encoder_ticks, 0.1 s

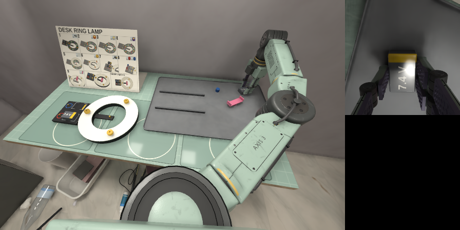R joints 55 95 -86 45 91 -97 -117, 807 -370 34, 0 0 -100, -96 -29 0, 35. Torso joints 585. Base. Head 3 52. Camera 231 3 507, 62 3 -79, 5 -100 0
2674,3130,1073,2558,3078,949,719,35,585,0,0,2048,2078,2639

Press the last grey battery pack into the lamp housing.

2673,3131,1074,2557,3078,947,718,24,585,0,0,2048,2080,2639
